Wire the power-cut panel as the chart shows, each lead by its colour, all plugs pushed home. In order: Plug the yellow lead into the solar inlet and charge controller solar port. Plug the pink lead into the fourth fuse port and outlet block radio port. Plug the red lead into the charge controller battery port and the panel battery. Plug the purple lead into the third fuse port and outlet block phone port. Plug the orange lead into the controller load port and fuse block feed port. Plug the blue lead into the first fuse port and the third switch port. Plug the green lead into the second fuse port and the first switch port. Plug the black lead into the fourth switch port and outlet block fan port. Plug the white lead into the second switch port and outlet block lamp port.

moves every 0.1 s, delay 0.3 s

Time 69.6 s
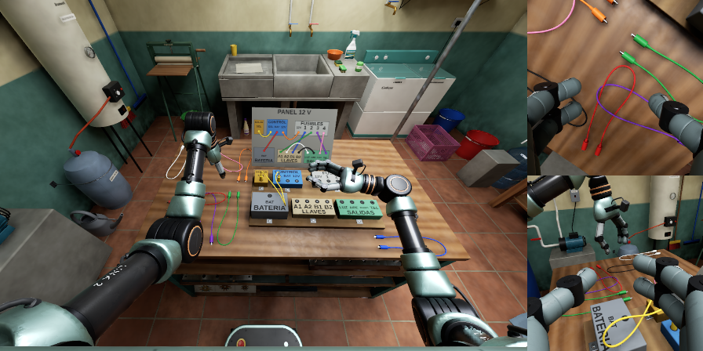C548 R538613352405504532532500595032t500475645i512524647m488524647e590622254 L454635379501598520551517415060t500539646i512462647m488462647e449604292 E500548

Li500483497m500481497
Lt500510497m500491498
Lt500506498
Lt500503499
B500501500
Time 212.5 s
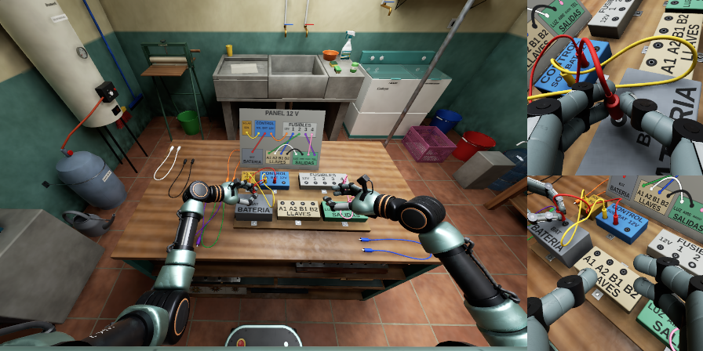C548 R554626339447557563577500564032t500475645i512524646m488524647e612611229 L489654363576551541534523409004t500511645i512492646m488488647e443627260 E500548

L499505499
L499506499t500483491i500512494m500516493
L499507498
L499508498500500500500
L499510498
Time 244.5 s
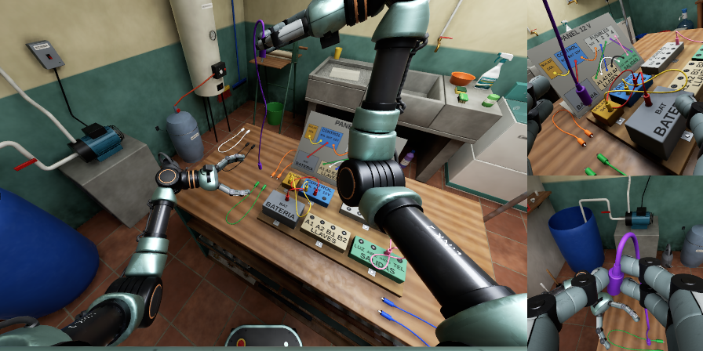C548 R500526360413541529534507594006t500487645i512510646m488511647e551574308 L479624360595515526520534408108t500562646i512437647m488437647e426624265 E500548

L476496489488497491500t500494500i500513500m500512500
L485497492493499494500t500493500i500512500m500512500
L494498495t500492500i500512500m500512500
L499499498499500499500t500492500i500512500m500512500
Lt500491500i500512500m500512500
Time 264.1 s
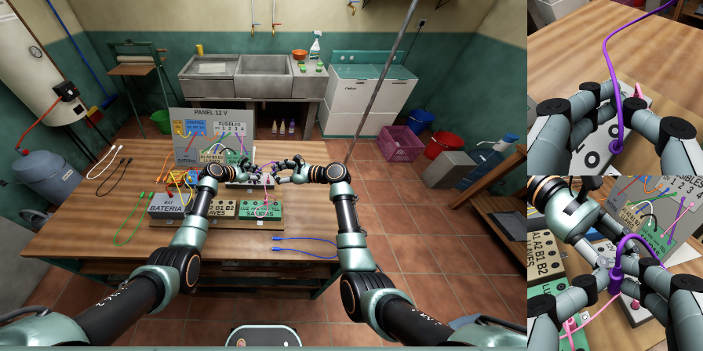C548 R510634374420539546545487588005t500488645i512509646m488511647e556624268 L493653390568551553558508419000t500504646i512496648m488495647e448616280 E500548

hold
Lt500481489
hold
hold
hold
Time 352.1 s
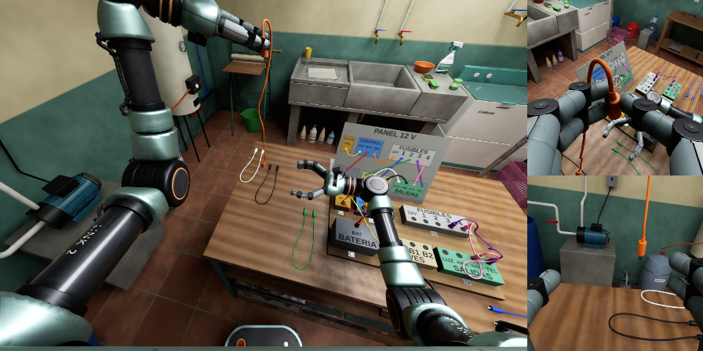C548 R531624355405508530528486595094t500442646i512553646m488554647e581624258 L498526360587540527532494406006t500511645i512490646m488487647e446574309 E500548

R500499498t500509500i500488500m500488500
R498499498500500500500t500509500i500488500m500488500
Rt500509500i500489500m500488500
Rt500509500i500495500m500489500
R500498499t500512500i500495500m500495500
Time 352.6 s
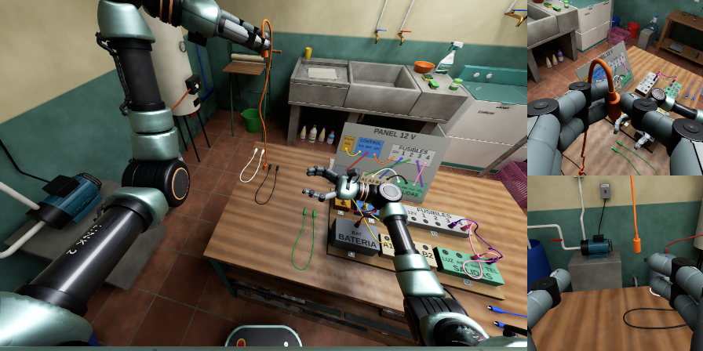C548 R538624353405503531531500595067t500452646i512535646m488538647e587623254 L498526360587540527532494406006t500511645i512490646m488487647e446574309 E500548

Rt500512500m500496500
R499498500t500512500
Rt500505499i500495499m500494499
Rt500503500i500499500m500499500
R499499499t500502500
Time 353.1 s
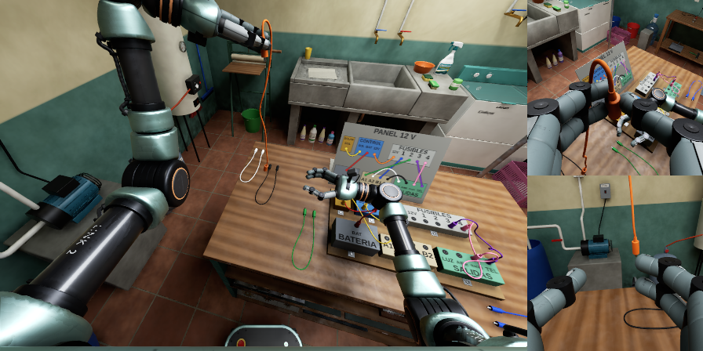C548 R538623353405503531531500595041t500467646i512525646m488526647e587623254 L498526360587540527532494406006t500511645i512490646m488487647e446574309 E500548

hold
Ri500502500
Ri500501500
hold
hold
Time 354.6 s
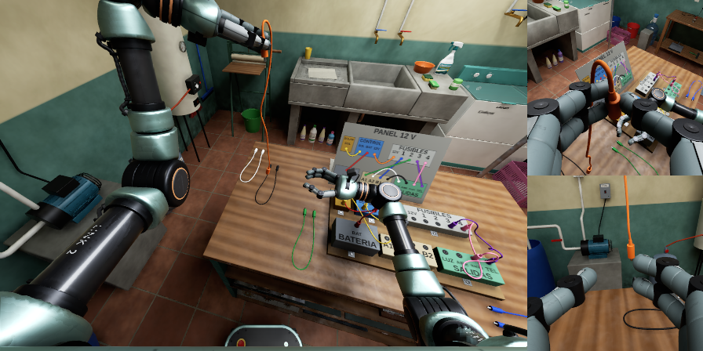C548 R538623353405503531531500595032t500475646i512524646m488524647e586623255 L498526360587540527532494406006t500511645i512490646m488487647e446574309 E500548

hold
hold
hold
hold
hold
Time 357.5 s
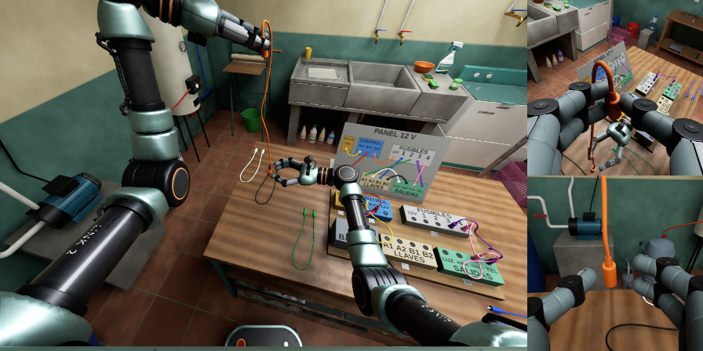C548 R511628368407519532531493595032t500475646i512524646m488524647e563622270 L498526360587540527532494406006t500511645i512490646m488487647e446574309 E500548

Rt500505500i500496500m500495500
R499499499t500504500i500496500m500496500
Rt500505500i500496500m500495500
Rt500505500i500496500m500495500
Rt500505500i500496500m500495500
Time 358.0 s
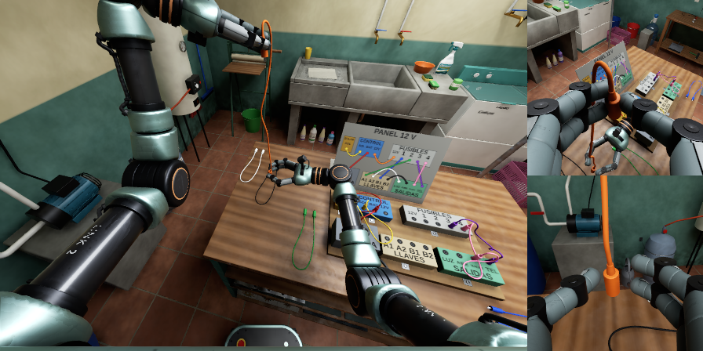C548 R507630369408522533532495594025t500479645i512521646m488520647e560622270 L498526360587540527532494406006t500511645i512490646m488487647e446574309 E500548

Rt500505500i500496500m500495500
Rt500505500i500496500m500495500
Rt500502500i500496500m500498500
Rt500499500i500496501m500500499
Ri500496500m500500499
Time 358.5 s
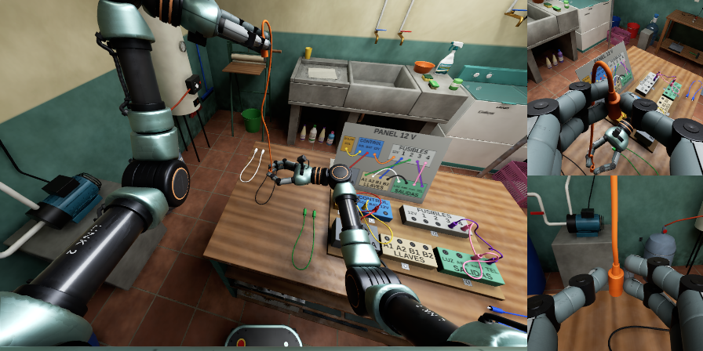C548 R507630369408522533532495594012t500486645i512516646m488514647e559622270 L498526360587540527532494406006t500511645i512490646m488487647e446574309 E500548

Ri500495500
Ri500494500
Ri500497500
Rt500505498i500498499m500497499
Rt500508497i500497498m500496499
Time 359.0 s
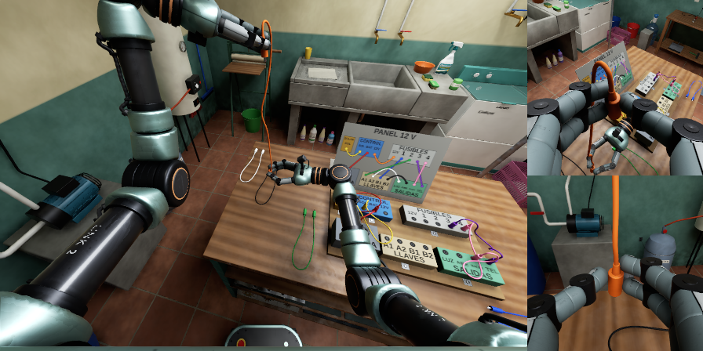C548 R507630369408522533532495594010t500485646i512511647m488514646e559622270 L498526360587540527532494406006t500511645i512490646m488487647e446574309 E500548

hold
Rt500507497i500496497m500495498
Ri500495498m500494498
Rt500507498
Ri500495498
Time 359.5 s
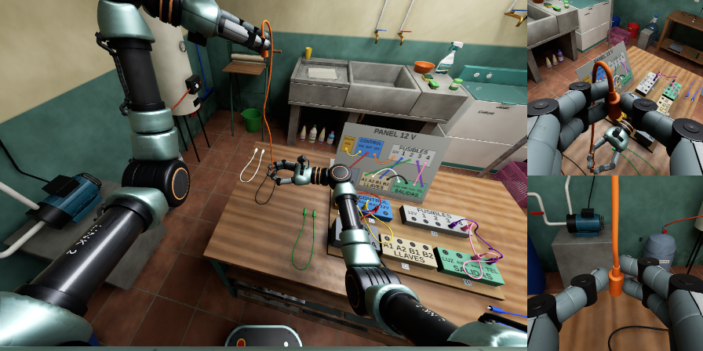C548 R507630369408522533532495594007t500487645i512509647m488513646e559622270 L498526360587540527532494406006t500511645i512490646m488487647e446574309 E500548

hold
hold
hold
R500499498
R500500498
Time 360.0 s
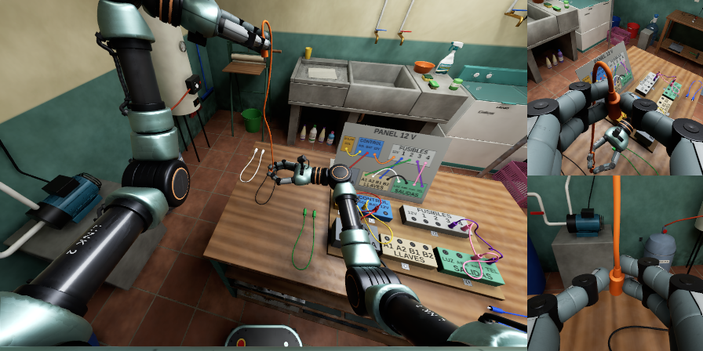C548 R507630369408522533532495594006t500488645i512509646m488513646e559622270 L498526360587540527532494406006t500511645i512490646m488487647e446574309 E500548

hold
hold
hold
R506495502t500510496i500492497m500491497 L493511506t500485493i500512495m500512495
R512491505500500499500t500512495i500491496m500489496 L485524515t500482491i500514494m500514494
R517486509498502496500t500513494i500490496 L479537524499498500500
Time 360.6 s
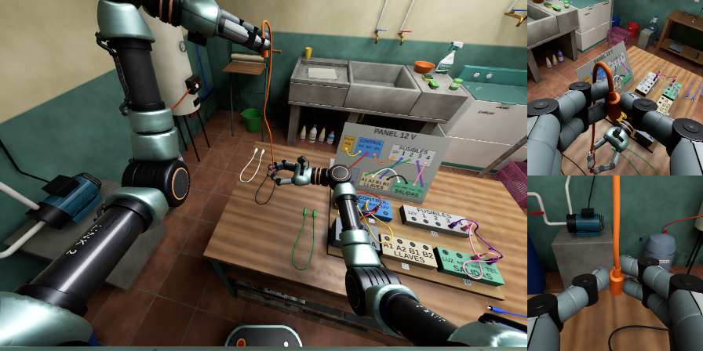C548 R507630369408522533532495594006t500488645i512509646m488513646e559622270 L498526360587540527532494406006t500511645i512490646m488487647e446574309 E500548

R518483512497504494500 L476545529499495499500i500514494
R514483512495508491500 L476551531499492499500
R508485511494511489500 L479552530499490500500
R504485509495514490500 L481553527499488501500
R503485508497515491500 L482554526499485502500
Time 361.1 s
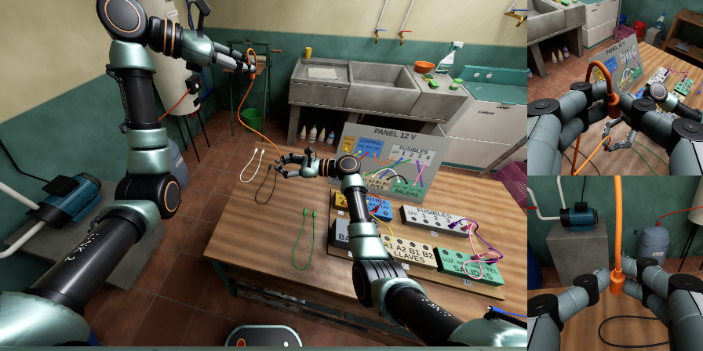C548 R515624374412531537538496593004t500489645i512508646m488513646e564620273 L488546373586540532538492408004t500510645i512491646m488487646e437585304 E500548

R503485507498516493500 L483556525500482503500
R504484507498517495500 L484554523500481504500
R507483506499518497500 L484555521501479505500
R509480505500518498500 L482556518502476506500
R510480503501517499500 L479554513504472506500
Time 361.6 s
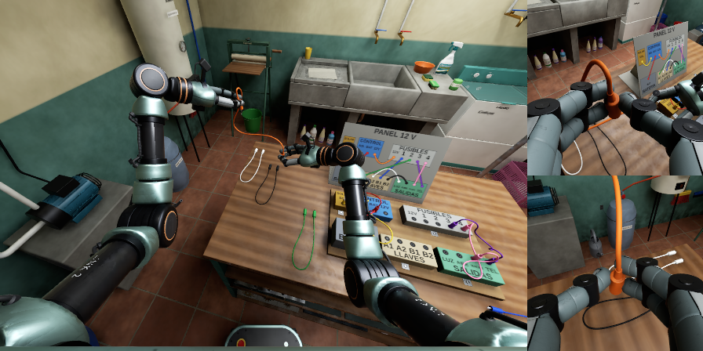C548 R518617380431546556561495579004t500489645i512508646m488513646e558621273 L478576389572544554562493422004t500510645i512491646m488487646e436601295 E500548

R511480502502517499500 L477549508506470507500
R510483501502514500500 L480536502507474507500
R507487500501510500500 L485520498507481505500
R504493499501505500500 L492508498504490503500
L498501499
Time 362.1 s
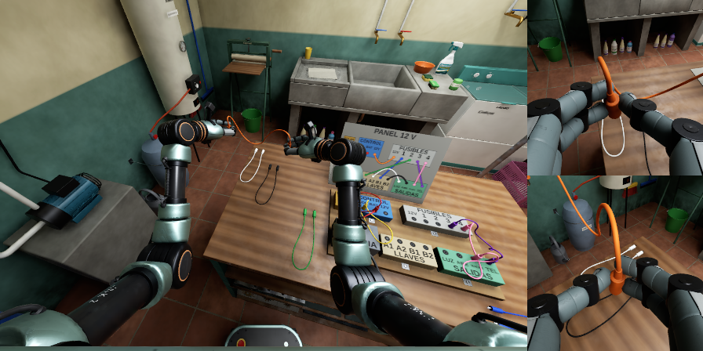C548 R523608383451546574581492558004t500489645i512508646m488513646e551622271 L467602396538545581589504456004t500510645i512491646m488487646e443615282 E500548

L500499499500499500500
L500499499500499500500
hold
hold
hold
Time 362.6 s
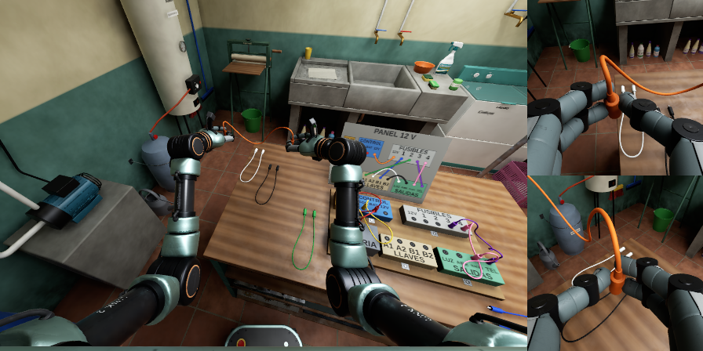C548 R524606383456545577585492553004t500489645i512508646m488513646e548622270 L463606396526542587594510468004t500510645i512491646m488487646e448619275 E500548

hold
B500498500
B498494500
B496488500
R502498498 B494481500
B493474501
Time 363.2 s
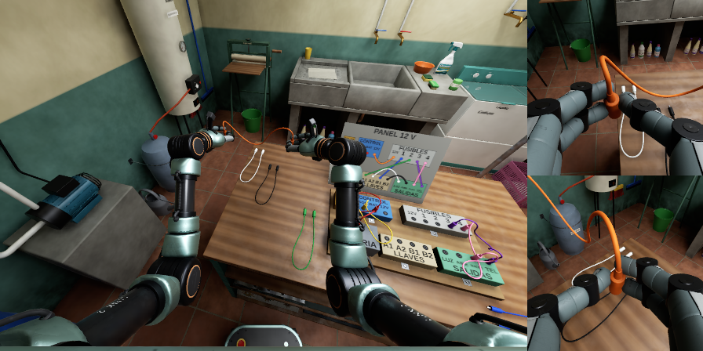C548 R525606383456545577584492553004t500489645i512508646m488513646e549622270 L464606396525542587594510468004t500510645i512491646m488487646e449619275 E500548

R504499498500500501500 B491467501
B489462501
B487457501
B485451501
B484446501
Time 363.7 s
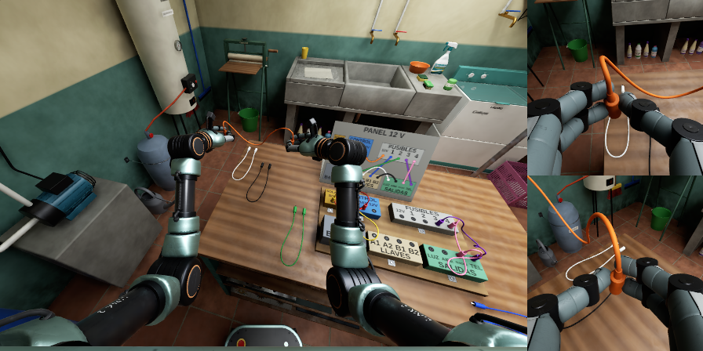C548 R525606383456545577585493553004t500489645i512508646m488513646e549622270 L464606396525542587594510468004t500510645i512491646m488487646e449619275 E500548

B483444501
B482438501
L502499499 B481435501
B480432501
B480431501
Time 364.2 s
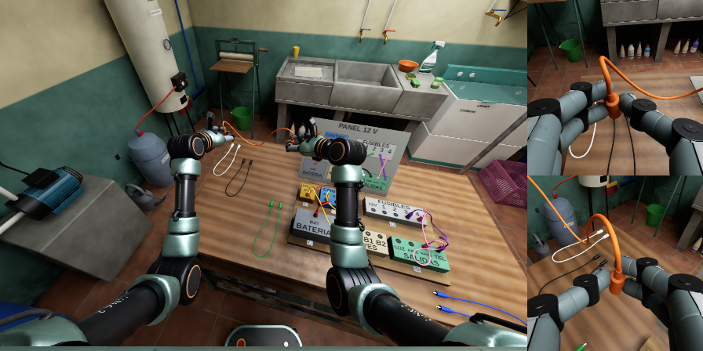C548 R525606383456545577585492553004t500489645i512508646m488513646e549622270 L464606396525542587594510468004t500510645i512491646m488487646e449619275 E500548

B479429501
B479430501
B479429501
B480429502
B480432502
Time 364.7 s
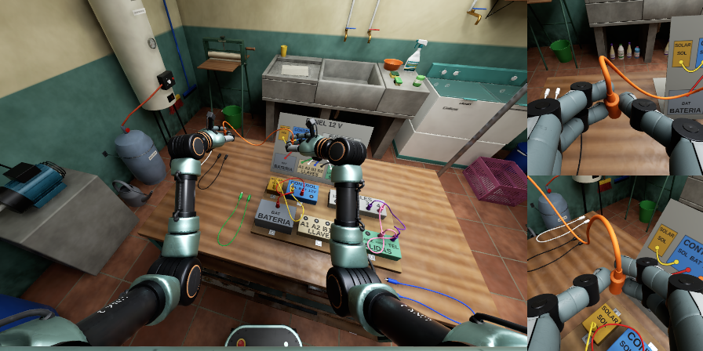C548 R524606383456545577585493553004t500489645i512508646m488513646e544622271 L463606396525542587594510468004t500510645i512491646m488487646e445619276 E500548

B480432501
B481435501
B482437501
B483441501
B484446501
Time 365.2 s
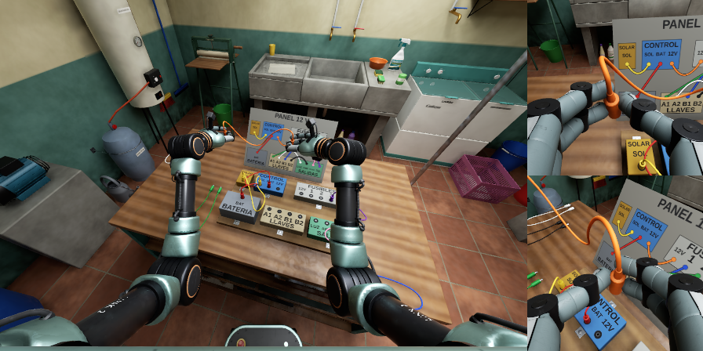C548 R524606383456545577585493553004t500489645i512508646m488513646e548622270 L463606396525542587594510468004t500510645i512491646m488487646e448619275 E500548

B485450501
B487456501
B489462501
B490466500
B491472500
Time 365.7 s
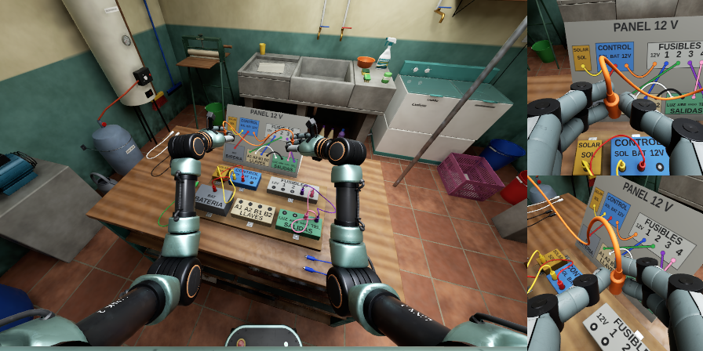C548 R524606383455545577585493553004t500489645i512508646m488513646e548622270 L463605396525542587594510468004t500510645i512491646m488487646e448619275 E500548

B494479501
B496486501
B498493500
R496499500
hold
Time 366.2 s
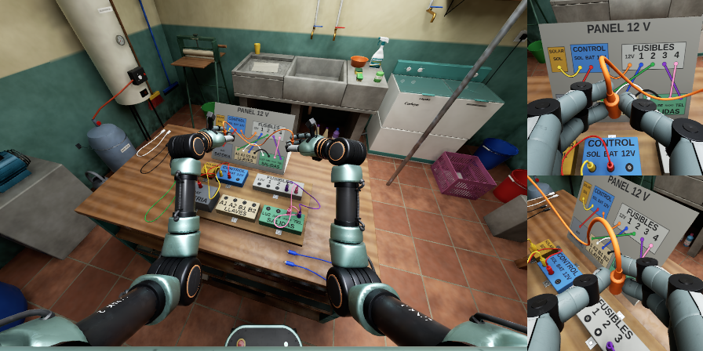C548 R524606383455545577585493553004t500489645i512508646m488513646e547622271 L463605396525542587594510468004t500510645i512491646m488487646e447619276 E500548

hold
hold
hold
hold
hold
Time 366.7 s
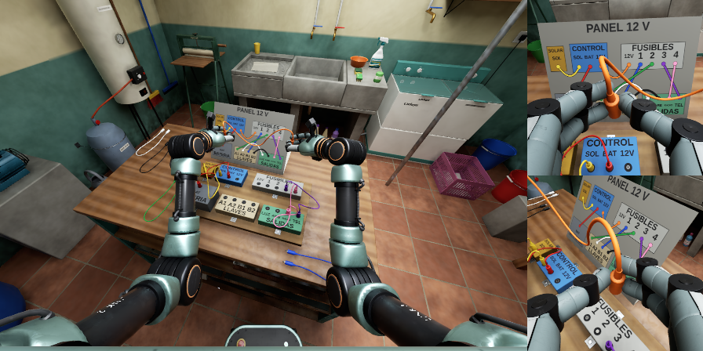C548 R524606383456545577585492553004t500489645i512508646m488513646e549622270 L464606396525542587594510468004t500510645i512491646m488487646e449619275 E500548

hold
R499507500 L502512500
R499516500 L505527500500501500500
R499525500500499500500 L507541499
R499529500 L508547498501501500500
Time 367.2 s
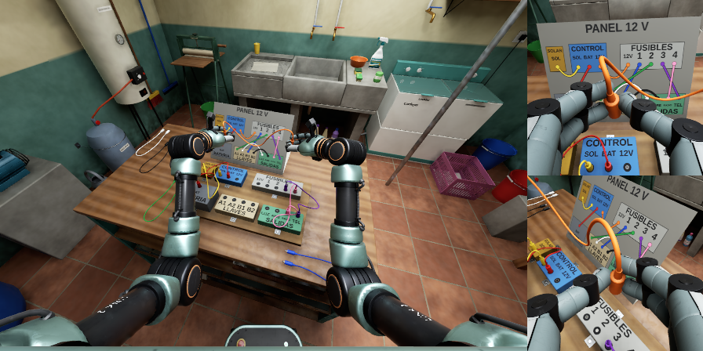C548 R524606383456545577585493553004t500489645i512508646m488513646e548622270 L464606396525542587594510468004t500510645i512491646m488487646e449619275 E500548

R499531500 L508552497
R500531499 L506553497500501500500
R500531497 L503552496
R500531496 L501550495
R501524497 L500540495500499500500
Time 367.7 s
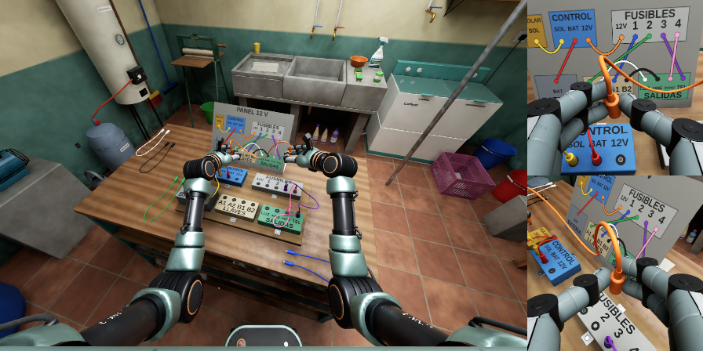C548 R524621384455545577584493554004t500489645i512508646m488513646e549624265 L467630396527542587594510467004t500510645i512491646m488487646e450623268 E500548

R501515497500501500500 L499527496
R500507498 L499513497
L500503498
R500499499
hold
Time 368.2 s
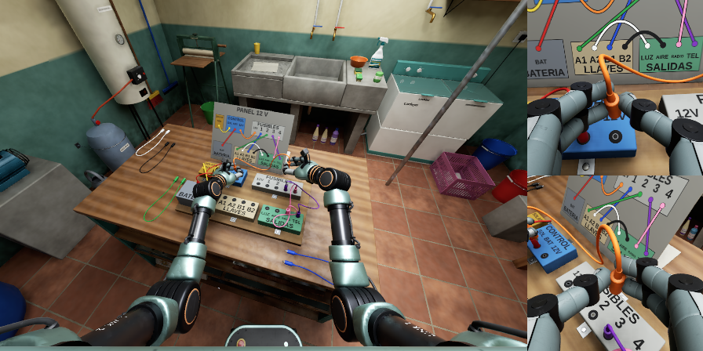C548 R524634383456546577585493553004t500489645i512508646m488513646e550627260 L468652395526542587594510467004t500510645i512491646m488487646e449625264 E500548

hold
hold
hold
L500498500
hold
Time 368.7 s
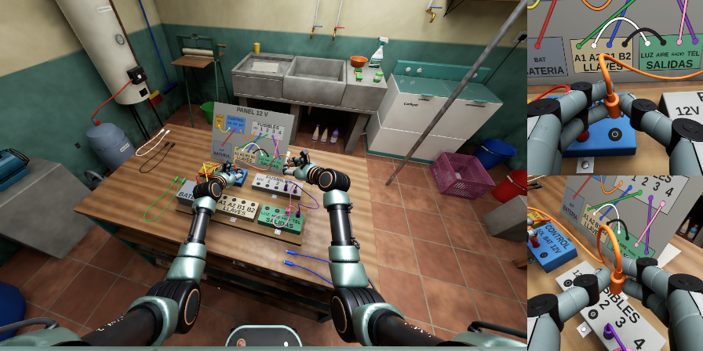C548 R524634383456546577585493553004t500489645i512508646m488513646e550627260 L468652395526542587594510467004t500510645i512491646m488487646e449625264 E500548

hold
hold
L500504499498500502500
L500510499496501504500
L500516499495502504500
L499518500495502504500
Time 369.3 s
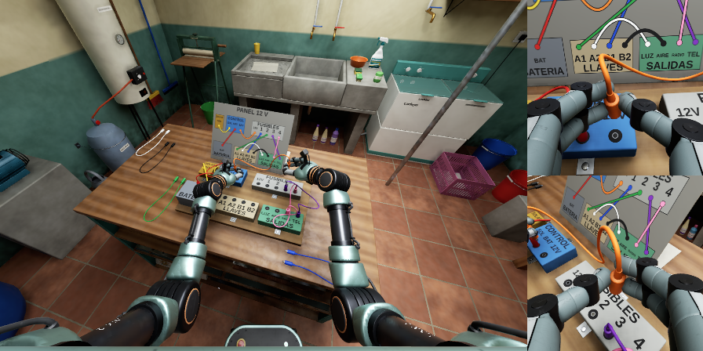C548 R524634383456546577585493553004t500489645i512508646m488513646e550627260 L468653395526544586594510467004t500510645i512491646m488487646e449625265 E500548

L500516500497501503500
L500511499499500502500
L500505498499500501500
R500498498
hold
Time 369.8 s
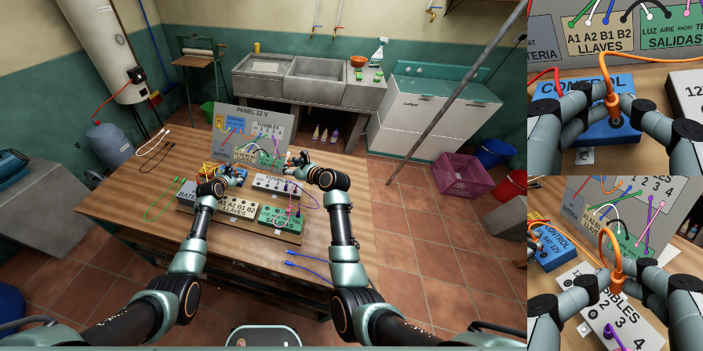C548 R524634383456546577585493553004t500489645i512508646m488513646e550627260 L468662395525551583592514464004t500510645i512491646m488487646e449624267 E500548

hold
hold
L500501499
L500504499
L500505500501500500500
L500504500
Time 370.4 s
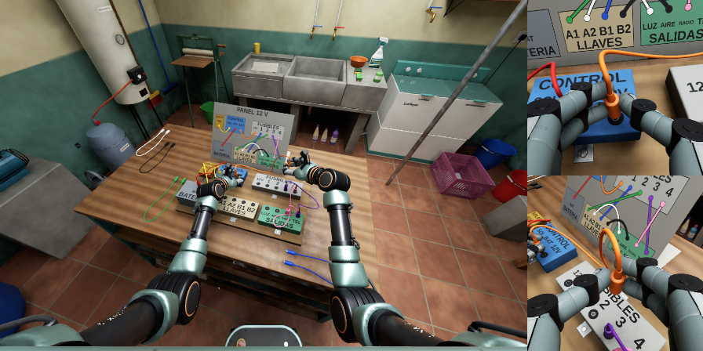C548 R524634383456546577585493553004t500489645i512508646m488513646e550627260 L468662395525551582592514464004t500510645i512491646m488487646e448623267 E500548

L500505498
L500507498
L500508498
L500510498
L500511498
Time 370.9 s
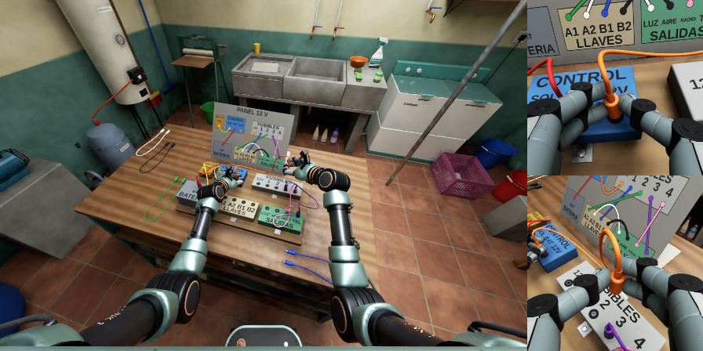C548 R524634383456545577585493553004t500489645i512508646m488513646e550627260 L468664396525550583592514464004t500510644i512491646m488487646e448623268 E500548

L500513497
L500514497
L500514497
hold
hold
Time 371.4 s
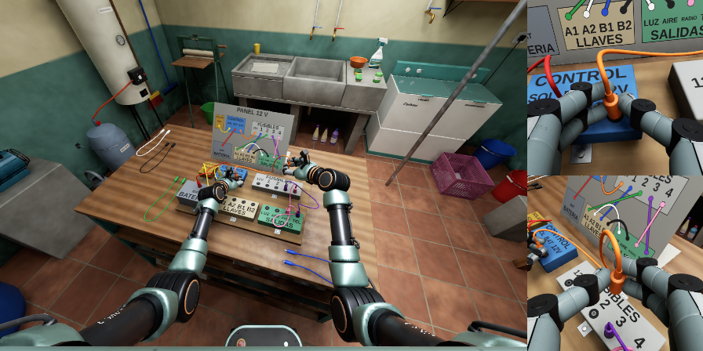C548 R524634383456545577585493553004t500489645i512508646m488513646e550627261 L468666396525549584592515464004t500510644i512491646m488487646e448623269 E500548

L500505498499500500500t500485493i500512495m500513495
L500500499500500500500t500495497i500504497m500506497
L500499499t500506501i500494500m500497500
Lt500511501i500489500m500493500
L500499499t500512502i500488501m500493501
L500497497m500494501
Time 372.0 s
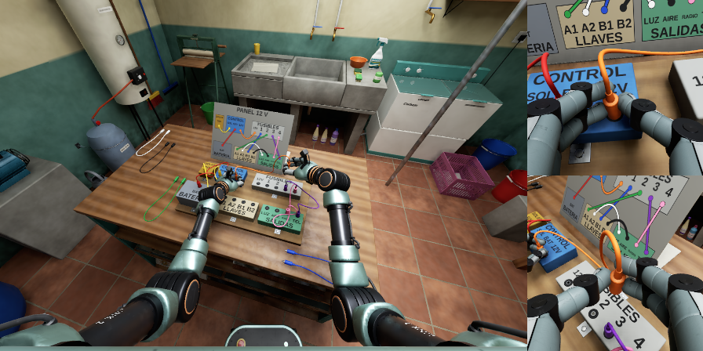C548 R524634383456546577585493553004t500489645i512508646m488513646e550627261 L468666396524549584592515464005t500510644i512490646m488486646e448623268 E500548

L497489488t500503500i500497500m500498500
L494481478
L493467472501501500500i500501500
L492456472
L489450477
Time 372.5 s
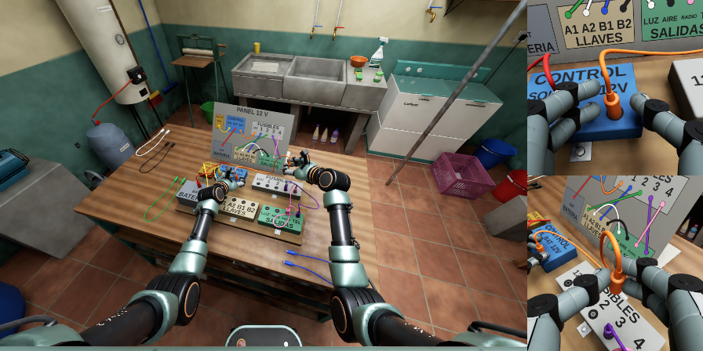C548 R524634383456546577585493553004t500489645i512508646m488513646e550627260 L467664394525549584592515464026t500522646i512479647m488479647e448624266 E500548

L483452482500500499500t500504500i500496500m500496500
L470462481500500498500
L460474475500501498500
L457480468500503498500
L461481461500506497500
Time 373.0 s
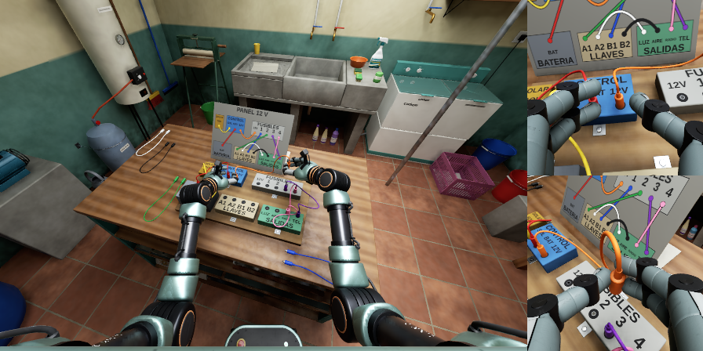C548 R524634383456545577584493553004t500489645i512508646m488513646e550627260 L461643382525548584592515464026t500522645i512479647m488479646e446629254 E500548

L472481455498509497500
L483482451496512498500
L495484449494514498500
L504487449492515498500
L508491457492513498500
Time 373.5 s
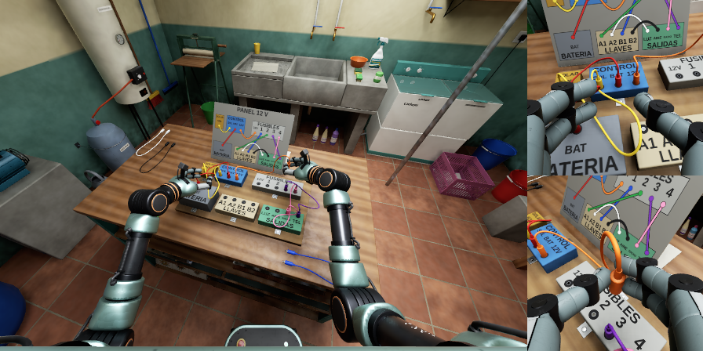C548 R524634383456546577584493553004t500489645i512508646m488513646e550627260 L442630361536549579589509454033t500525645i512476647m488476646e407625238 E500548

L507494470493509499500
L504497485496505500500
hold
L501499499
hold
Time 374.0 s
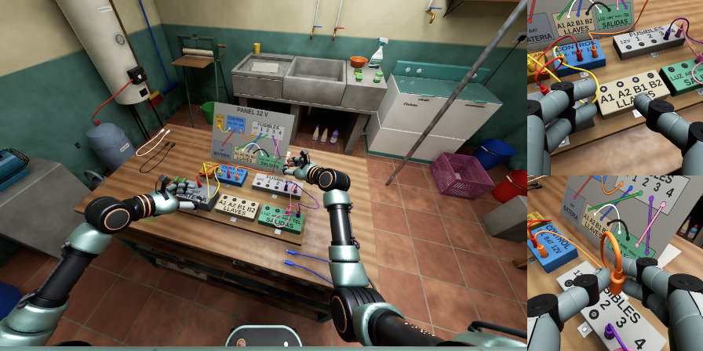C548 R524634383456546577584493553004t500489645i512508646m488513646e550627261 L443626340552557563577501436033t500525645i512476647m488476646e384611231 E500548

hold
B499507500
B498518499
B497532499
B496544499
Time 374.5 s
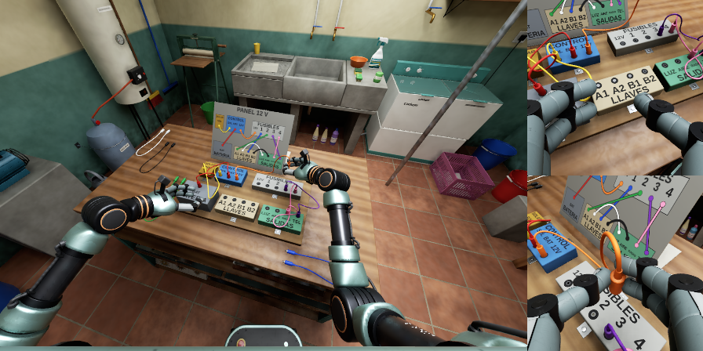C548 R524634383456546577585493553004t500489645i512508646m488513646e550627260 L443626339552558563577500436033t500525645i512476647m488476646e384610230 E500548

B495555499
B494560498
B494561498
B494562498
B494556498
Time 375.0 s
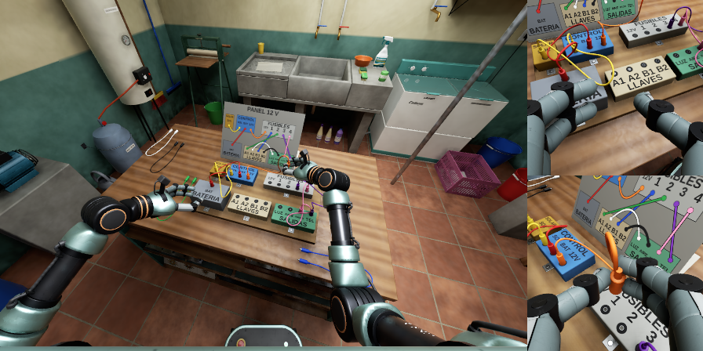C548 R524634383455546577584493553004t500489645i512508646m488513646e546627260 L443626339552558563577500436033t500525645i512476647m488476646e380610230 E500548

B495548499
B496538499
B498525500
B499511500
hold
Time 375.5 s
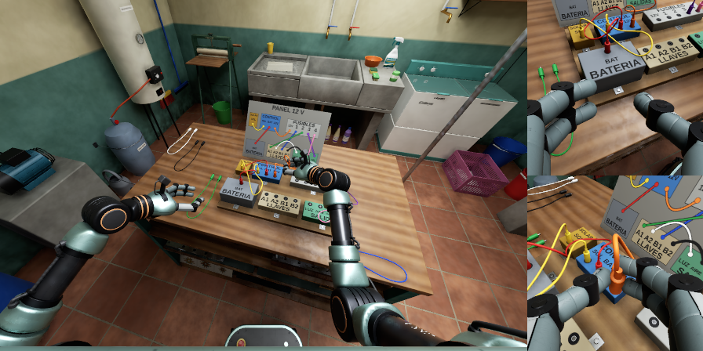C548 R525634383456546577585492553004t500489645i512508646m488513646e551627261 L444626339553557563577500436033t500525645i512476647m488476646e385611231 E500548

hold
hold
hold
hold
hold
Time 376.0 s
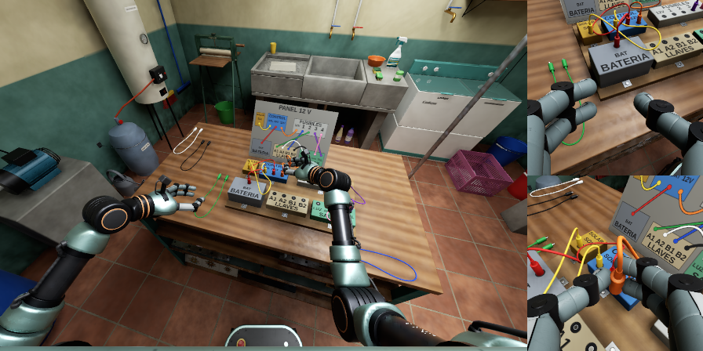C548 R525634383456546577585493553004t500489645i512508646m488513646e550627260 L444626339552558563577500436033t500525645i512476647m488476646e384611230 E500548

hold
hold
R511509498499507500500
R519519498498514500500
R527527499498520500500t500513494i500491496m500489496
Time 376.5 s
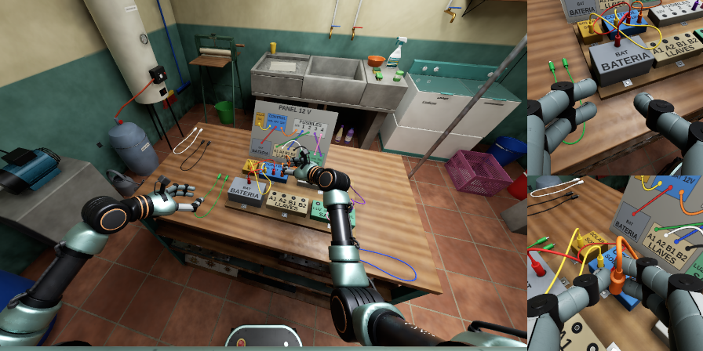C548 R524634383456546577585493553004t500489645i512508646m488513646e550627260 L443626339552558563577500436033t500525645i512476647m488476646e384611230 E500548

R534531502499524500500
R536530512501523500500t500514493i500490495m500488495
R534524522503518499500t500516493i500488495m500486495
R526513525502511499500t500517491i500487494m500485494
R517505521501506500500
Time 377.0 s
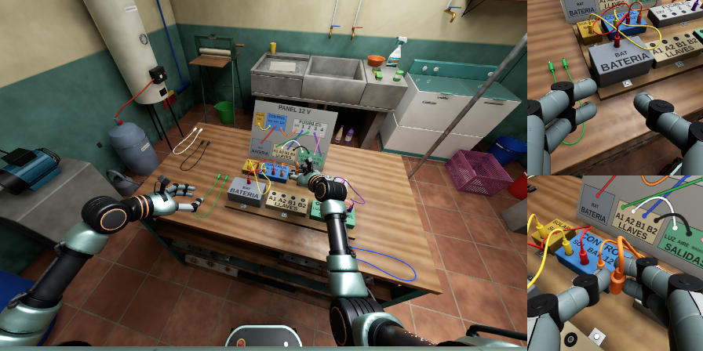C548 R536645384477548585596494529004t500489645i512507646m488513646e549628255 L443626339552558563577500436033t500525645i512476647m488476646e384611231 E500548

R508499512
hold
R501498499
hold
R501500499
